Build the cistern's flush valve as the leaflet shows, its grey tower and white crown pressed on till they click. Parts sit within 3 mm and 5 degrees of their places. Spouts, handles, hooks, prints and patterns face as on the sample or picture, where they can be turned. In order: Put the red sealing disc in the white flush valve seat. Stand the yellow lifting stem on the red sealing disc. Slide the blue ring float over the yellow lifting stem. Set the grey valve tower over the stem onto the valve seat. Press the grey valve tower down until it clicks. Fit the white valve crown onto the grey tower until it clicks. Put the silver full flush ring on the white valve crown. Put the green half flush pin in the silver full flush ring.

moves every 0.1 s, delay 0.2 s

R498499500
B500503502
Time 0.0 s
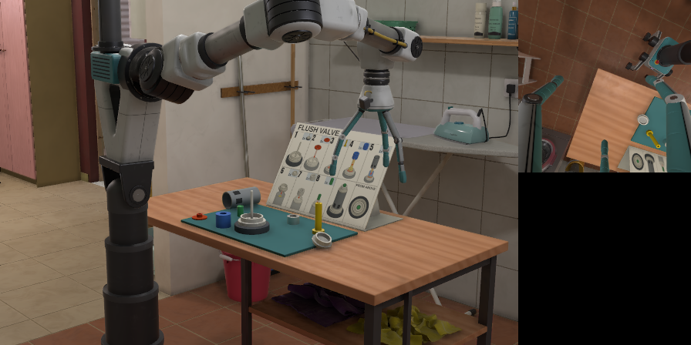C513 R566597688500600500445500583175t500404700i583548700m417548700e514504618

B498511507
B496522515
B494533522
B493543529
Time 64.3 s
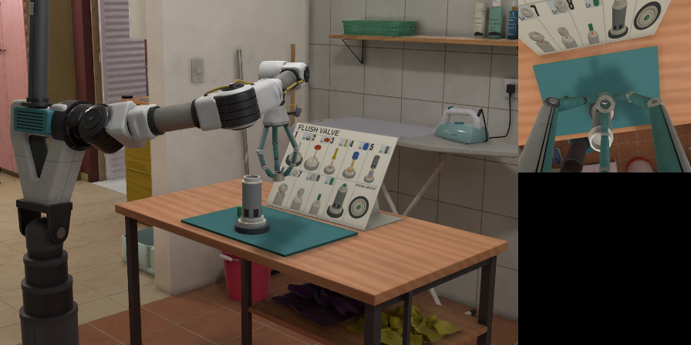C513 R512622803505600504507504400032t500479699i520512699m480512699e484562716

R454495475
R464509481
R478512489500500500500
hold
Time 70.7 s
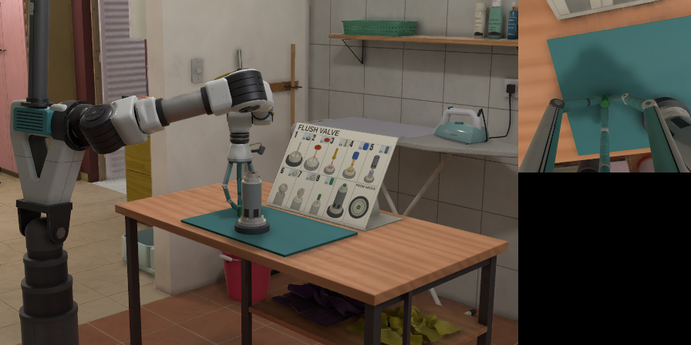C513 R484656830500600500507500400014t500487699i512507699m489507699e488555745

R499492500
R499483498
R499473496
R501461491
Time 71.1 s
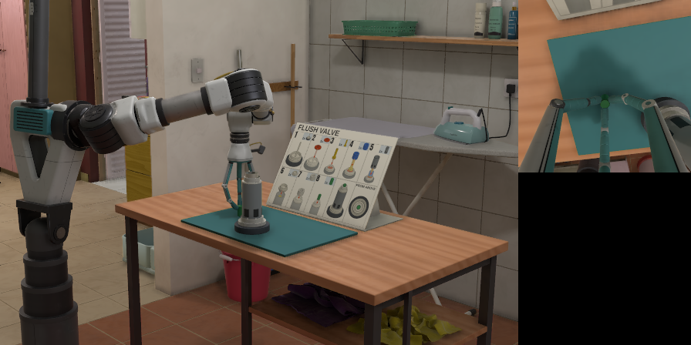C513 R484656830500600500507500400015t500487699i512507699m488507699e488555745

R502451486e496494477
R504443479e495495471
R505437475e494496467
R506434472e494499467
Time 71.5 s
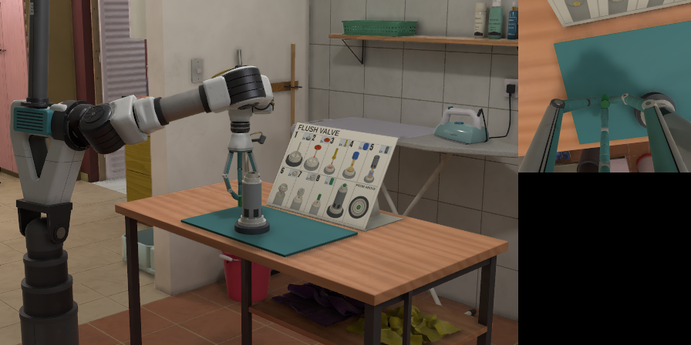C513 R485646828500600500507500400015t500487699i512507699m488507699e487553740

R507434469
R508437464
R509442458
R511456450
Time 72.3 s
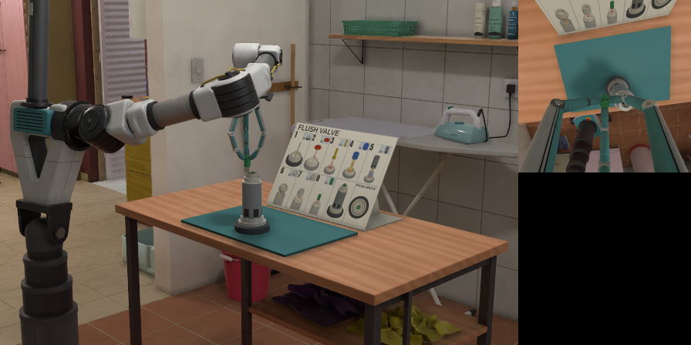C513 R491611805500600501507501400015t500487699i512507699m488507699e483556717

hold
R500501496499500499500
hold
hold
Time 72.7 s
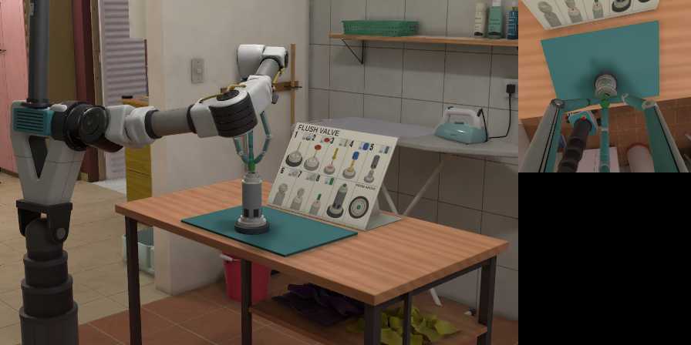C513 R494612794500600501507501400015t500487699i512507699m488507699e482565710

R498499499
hold
R498500500
R498501500
R498504500
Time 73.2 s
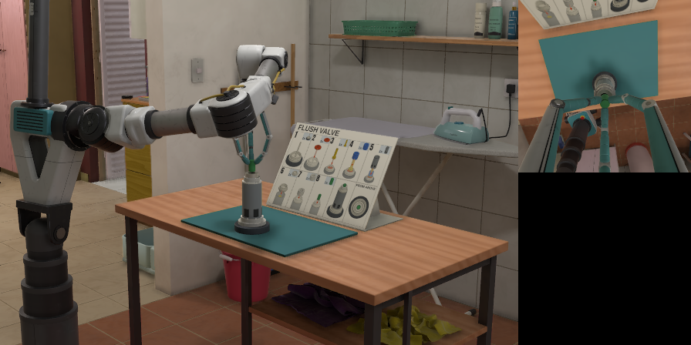C513 R494612794500600500507500400015t500487699i512507699m488507699e482565709

R498507500i487491494
R498511500
R498513500
R499512500
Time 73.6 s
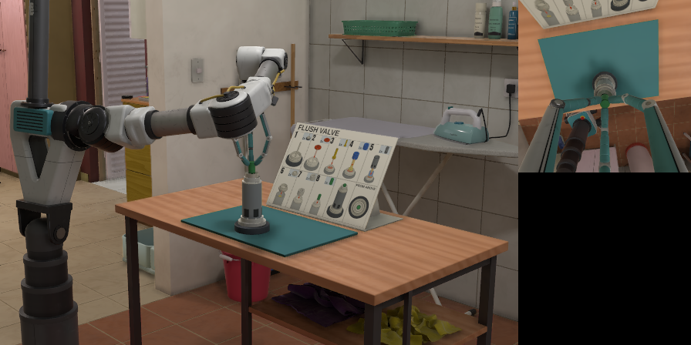C513 R494614794500600500507500400015t500487699i512507699m488507699e482566709

R499510500
hold
R498503499
hold
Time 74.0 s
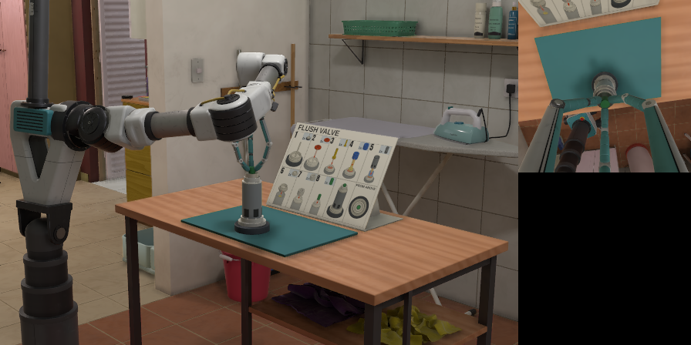C513 R494618794500600500507500400015t500487699i512507699m489507699e482568709

hold
hold
Rt500508498i490493497m510493496
Rt500503499i496498499m504498499
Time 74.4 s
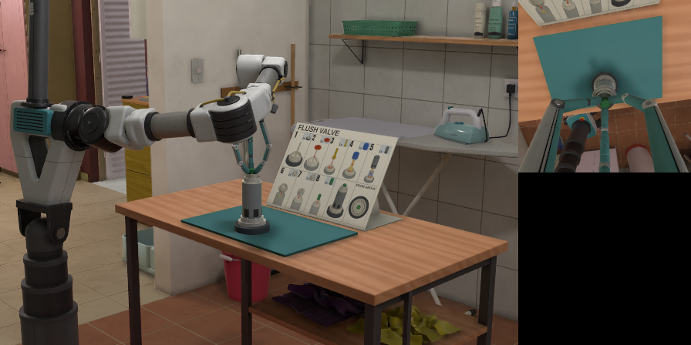C513 R494619794500600500507500400015t500487699i512507699m489507699e482568708

Rt500499500i501500500m499500500
Rt500499500i501501500m499501500
Rt500498500i501501500m498501500
Rt500498500i502501500m498501500
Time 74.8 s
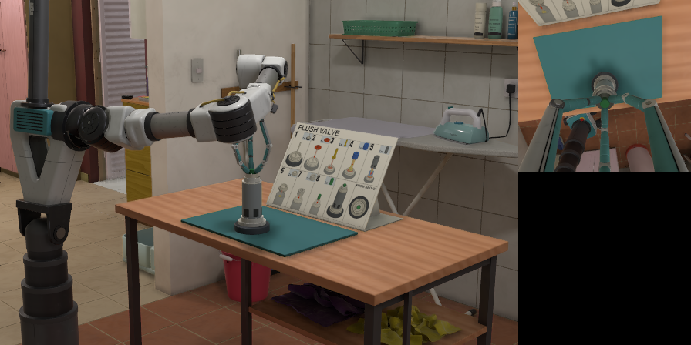C513 R494619794500600500507500400017t500485699i514508700m488507700e482568708

Rt500497500i503501500m497502500
Ri502501500
hold
hold
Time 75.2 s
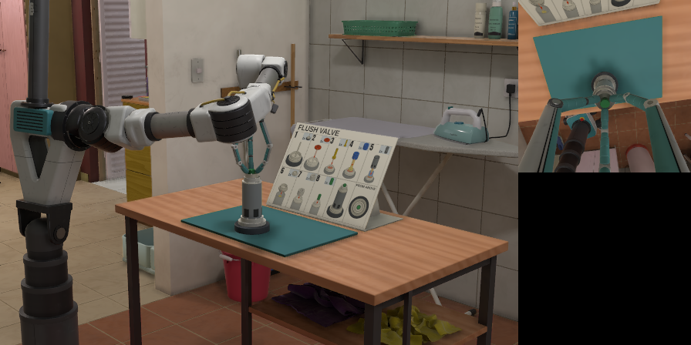C513 R494619794500600500507500400023t500482700i516509700m485509700e482568708

R498496500t500498500i501501500m498501500
R497481500t500492500i506504500m493504500
R493463499t500487500i511507500m488506500
R481449498t500489500
R469444496m494503500e499483505
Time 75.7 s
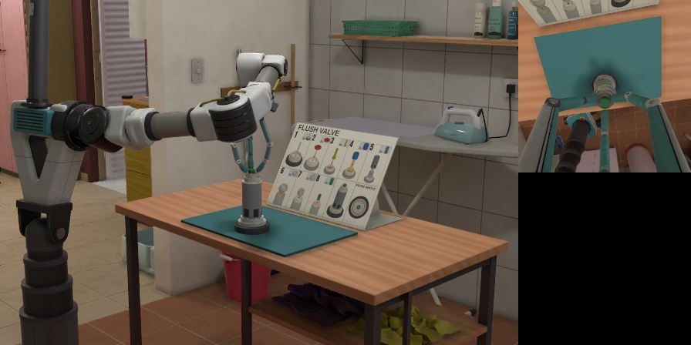C513 R493616794500600500507500400034t500476700i520512700m480512700e482568709

R462451494e498485503
R463462494e498488502
R473476495e499495500
Re500500500
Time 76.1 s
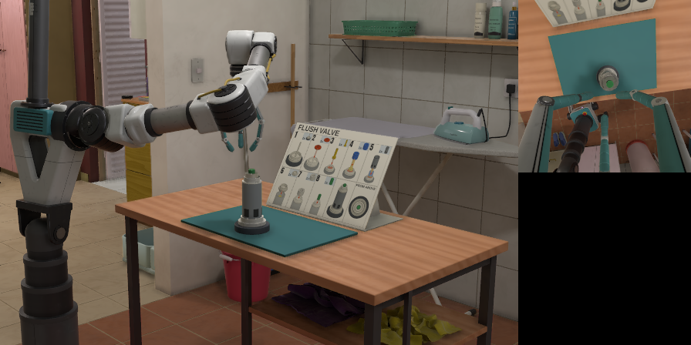C513 R485600793500600500507500400052t500468700i528516700m472516700e481562710

hold
hold
hold
hold
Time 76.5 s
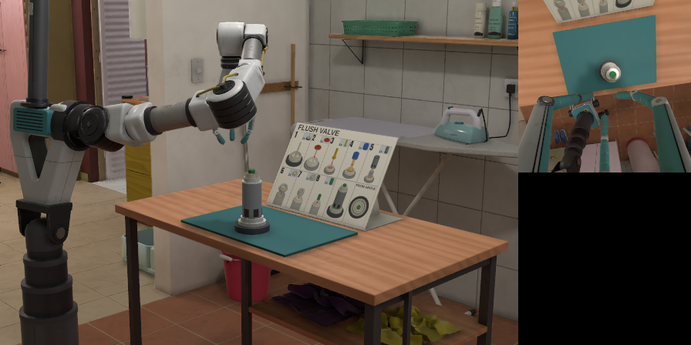C513 R480596792500600500507500400052t500468700i528516700m472516700e481560711

hold
hold
hold
hold
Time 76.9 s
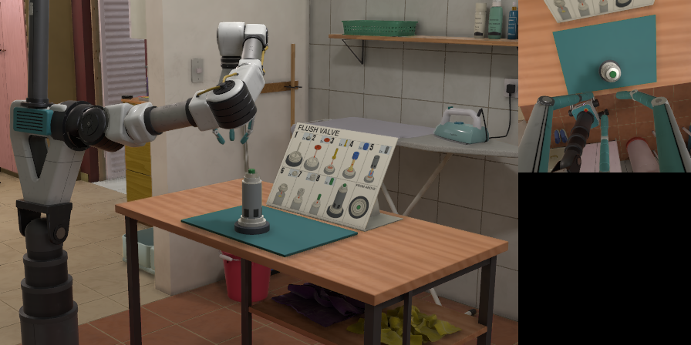C513 R480596792500600500507500400052t500468700i528516700m472516700e481560711

hold
hold
hold
hold
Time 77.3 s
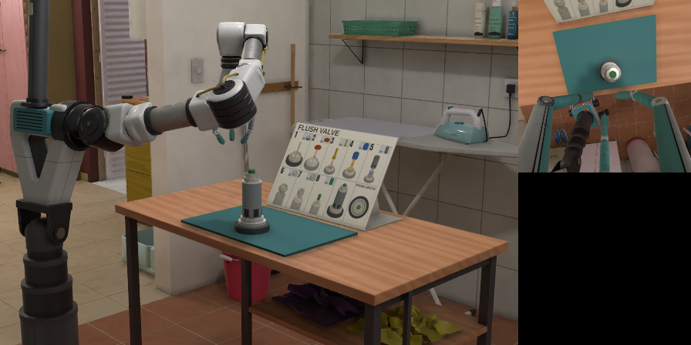C513 R480596792500600500507500400052t500468700i528516700m472516700e481560711

done
